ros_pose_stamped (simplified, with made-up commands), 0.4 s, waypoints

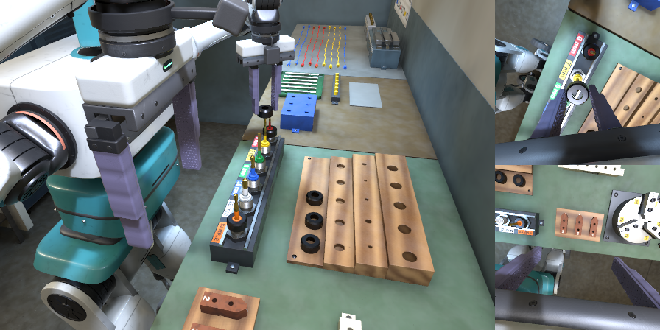R 307 -256 328, 0 0 -100, 0 -100 0, 128. L 312 257 201, 0 0 -100, 81 58 0, 42. Base. Camera 479 -535 581, -22 79 -57, 97 25 -2
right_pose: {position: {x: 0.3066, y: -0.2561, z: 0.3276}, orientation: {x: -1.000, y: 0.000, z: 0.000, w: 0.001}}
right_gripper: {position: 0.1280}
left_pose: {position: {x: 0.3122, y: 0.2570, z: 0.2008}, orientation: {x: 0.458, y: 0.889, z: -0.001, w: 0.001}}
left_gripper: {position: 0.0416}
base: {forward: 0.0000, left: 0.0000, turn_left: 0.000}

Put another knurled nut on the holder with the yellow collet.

right_pose: {position: {x: 0.3065, y: -0.2561, z: 0.3276}, orientation: {x: -1.000, y: 0.000, z: 0.000, w: 0.001}}
left_pose: {position: {x: 0.3126, y: 0.2567, z: 0.1939}, orientation: {x: 0.246, y: 0.969, z: -0.001, w: 0.000}}
left_gripper: {position: 0.0335}
base: {forward: -0.0001, left: 0.0000, turn_left: 0.000}
